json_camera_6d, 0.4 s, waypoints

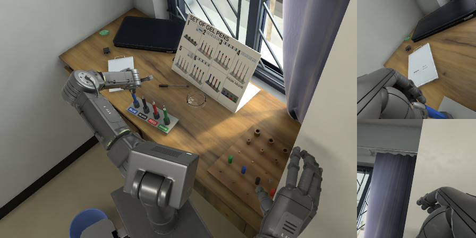R 166 90 563, 13 -50 85, 51 -70 -49, 81, tips 13 -10 103, 18 89 104, 3 90 105, -11 90 102, -24 88 86. L -206 -128 1525, 8 57 82, 48 70 -53, 6, tips 13 -29 105, 20 -47 105, 5 -49 105, -9 -34 52, -18 -33 47. Base. Camera 2165, -8 -57 -82
{"right": {"position": [0.166, 0.090, 0.563], "rotation": [-0.849, -0.501, -0.166, 0.511, -0.703, -0.494], "gripper": 0.081, "thumb": [0.013, -0.010, 0.103], "index": [0.018, 0.089, 0.104], "middle": [0.003, 0.090, 0.105], "ring": [-0.011, 0.090, 0.102], "little": [-0.024, 0.088, 0.086]}, "left": {"position": [-0.206, -0.128, 1.525], "rotation": [0.872, -0.437, 0.221, 0.483, 0.695, -0.533], "gripper": 0.006, "thumb": [0.013, -0.029, 0.105], "index": [0.020, -0.047, 0.105], "middle": [0.005, -0.049, 0.105], "ring": [-0.009, -0.034, 0.052], "little": [-0.018, -0.033, 0.047]}, "base": [0.000, 0.000, 0.000]}

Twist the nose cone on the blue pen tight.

{"right": {"position": [0.165, 0.089, 0.563], "rotation": [-0.849, -0.502, -0.167, 0.512, -0.703, -0.494], "gripper": 0.081, "thumb": [0.013, -0.010, 0.103], "index": [0.018, 0.089, 0.104], "middle": [0.003, 0.090, 0.105], "ring": [-0.011, 0.090, 0.102], "little": [-0.024, 0.088, 0.086]}, "left": {"position": [-0.207, -0.127, 1.524], "rotation": [0.978, 0.114, -0.176, -0.193, 0.817, -0.544], "gripper": 0.000, "thumb": [0.013, -0.034, 0.104], "index": [0.019, -0.045, 0.105], "middle": [0.005, -0.046, 0.104], "ring": [-0.009, -0.034, 0.052], "little": [-0.017, -0.033, 0.047]}, "base": [0.000, 0.000, 0.000]}
